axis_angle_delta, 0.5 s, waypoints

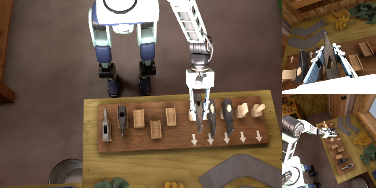R 548 289 187, 76 0 -65, 1 -100 0, 29. Base. Camera 844 41 1262, -35 2 -94, 6 100 0

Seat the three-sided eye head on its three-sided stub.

position: 0.0 -0.1 -0.8; rotation: 0.00 0.01 -1.00 0.5; gripper: 0.0
